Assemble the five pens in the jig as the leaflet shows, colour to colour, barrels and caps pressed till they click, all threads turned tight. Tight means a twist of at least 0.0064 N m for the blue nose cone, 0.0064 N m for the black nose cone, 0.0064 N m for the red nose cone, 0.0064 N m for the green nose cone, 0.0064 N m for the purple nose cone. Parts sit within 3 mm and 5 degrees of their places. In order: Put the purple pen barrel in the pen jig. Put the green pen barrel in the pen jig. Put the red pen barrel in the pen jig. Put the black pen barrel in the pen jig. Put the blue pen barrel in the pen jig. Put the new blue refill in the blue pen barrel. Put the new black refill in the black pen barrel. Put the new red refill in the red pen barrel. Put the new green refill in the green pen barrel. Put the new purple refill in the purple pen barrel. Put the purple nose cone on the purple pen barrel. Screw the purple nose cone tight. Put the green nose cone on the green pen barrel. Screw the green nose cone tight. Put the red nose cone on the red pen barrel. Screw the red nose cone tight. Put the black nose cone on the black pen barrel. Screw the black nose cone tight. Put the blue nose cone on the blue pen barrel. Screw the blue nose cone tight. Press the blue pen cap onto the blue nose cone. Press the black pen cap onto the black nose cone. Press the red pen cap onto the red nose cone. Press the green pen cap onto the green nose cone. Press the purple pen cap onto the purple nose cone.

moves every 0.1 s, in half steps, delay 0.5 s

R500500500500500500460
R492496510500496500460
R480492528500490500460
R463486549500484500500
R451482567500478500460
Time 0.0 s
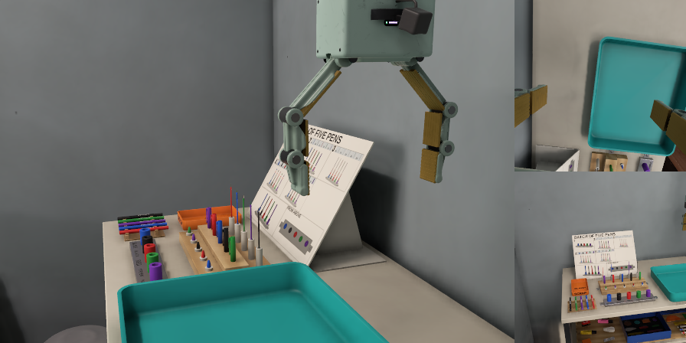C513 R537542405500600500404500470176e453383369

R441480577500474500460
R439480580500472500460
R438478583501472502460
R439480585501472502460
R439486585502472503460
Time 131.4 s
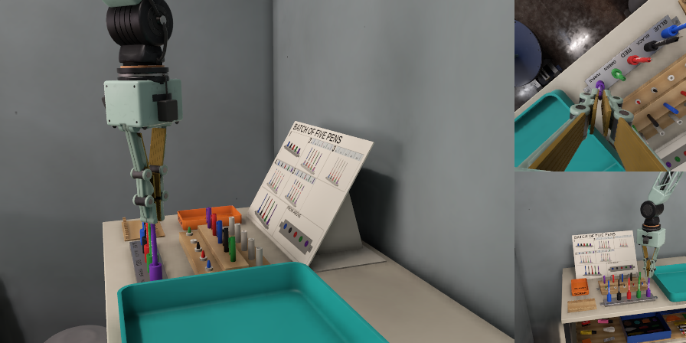C513 R451569472500600500554500584007e416386417

R500500500500506500500
hold
hold
R500500500500532500500
R500500500500566500500
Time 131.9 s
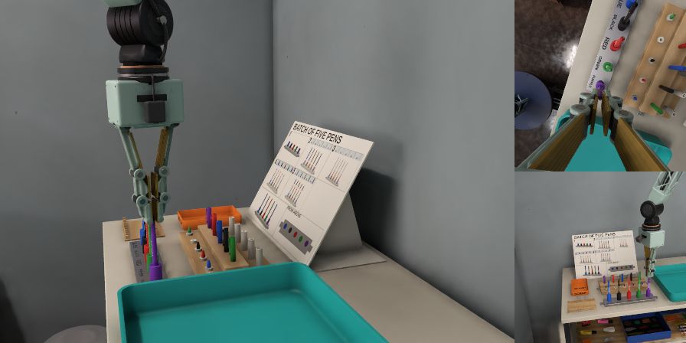C513 R451569472500600500587500549007e417386417

R500500500500578500500
R500500500500574500500
R500500500500556500500
R500500500500536500500
R500500500500520500500
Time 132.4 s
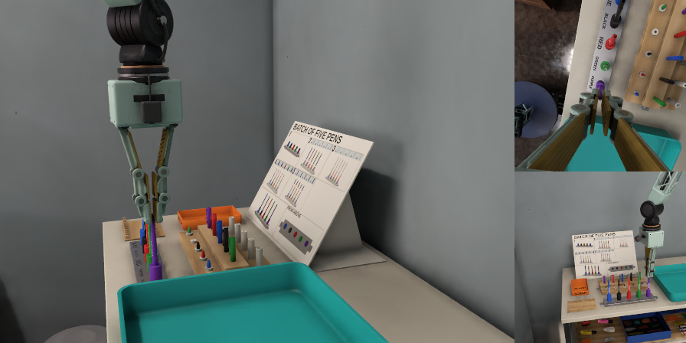C513 R451569472500600500595500532007e417386417

R500500500500510500500
hold
hold
R500500500500500500507
hold
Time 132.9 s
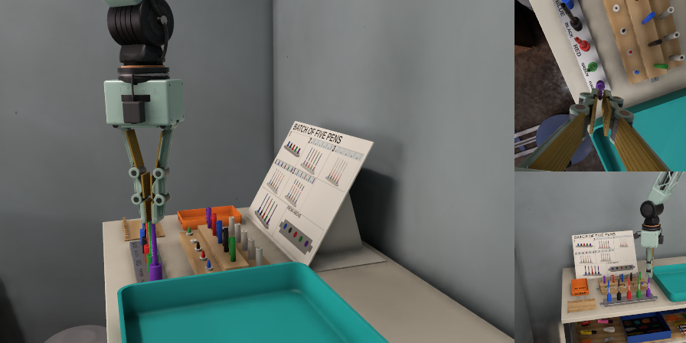C513 R451569472500600500598500479008e417386417

hold
hold
hold
hold
R500482500
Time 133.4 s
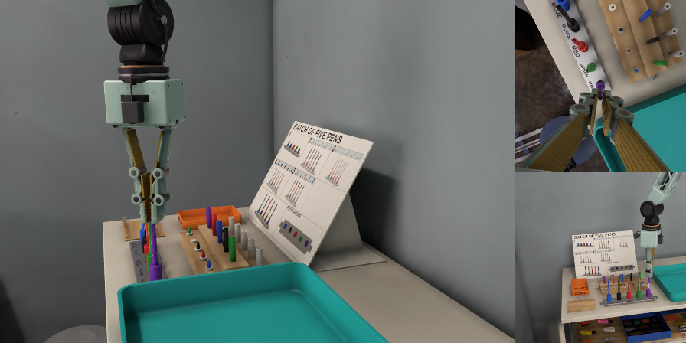C513 R451569472500600500597500476009e417386417

R501462502500496500500
R507452507500480500500
R515460519500460500500
R516478552500444500500
R512494586500434500500
R510508604500430500500
R509512605500430500500
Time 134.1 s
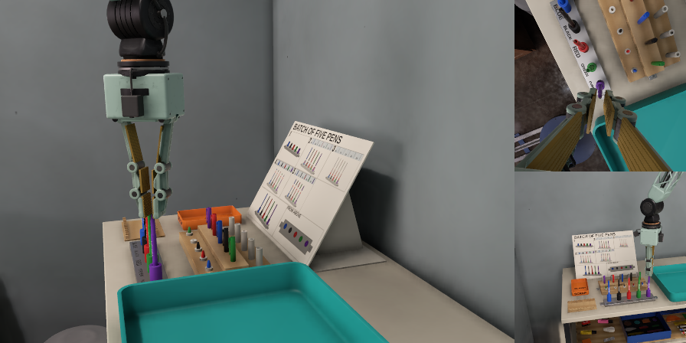C513 R451565472500600500597500478015e415384414

R509512605502432499500
R508514604502432499500
R508518594504430499500
R506528588504430499500
R507542575504430499500
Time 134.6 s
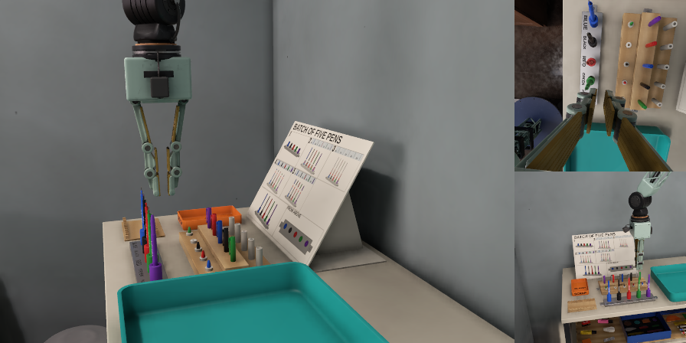C513 R454559486500600500597500524015e415388420

R507552563504430499500
R506562552506432501500
R505568543506432501500
R505570535504434499500
R504566531506440498500
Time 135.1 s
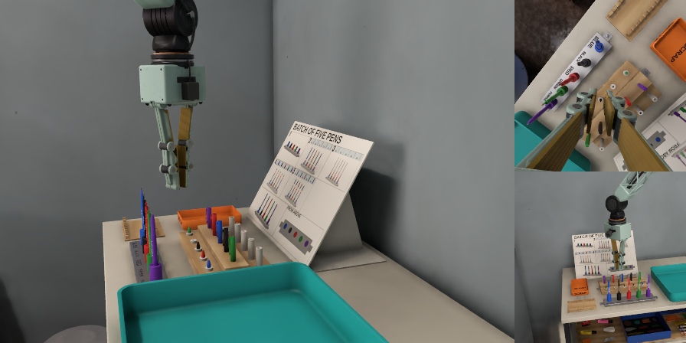C513 R457564515500600498556502583015e417402437

R503552522504454499500
R502534513503470498500
R502516506503486498500
hold
hold
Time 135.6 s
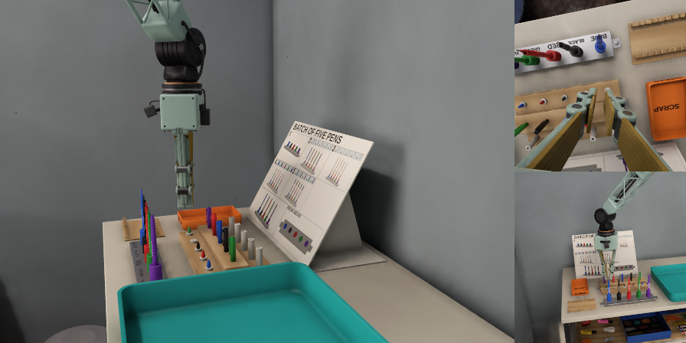C513 R458580529499600498494502600015e420418450

hold
R500520500
R500536500
R501540502
R500526500
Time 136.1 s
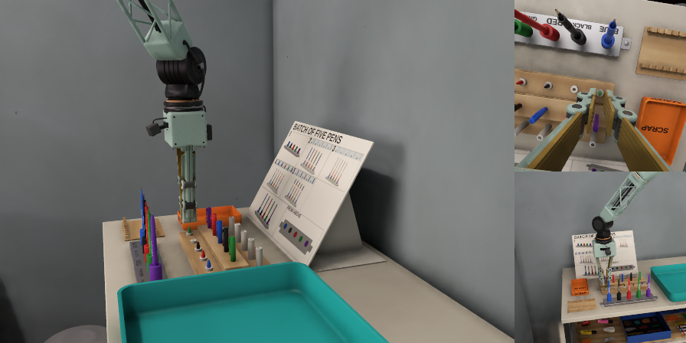C513 R459588533500600499469501595015e421424454

R500512500
hold
hold
R500498500500500500492
hold
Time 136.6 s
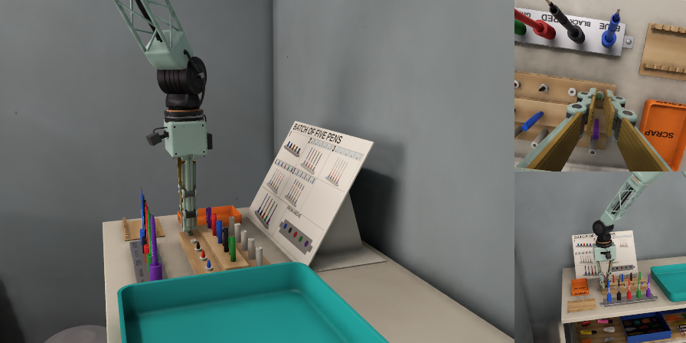C513 R459594533500600500469500595015e422428456

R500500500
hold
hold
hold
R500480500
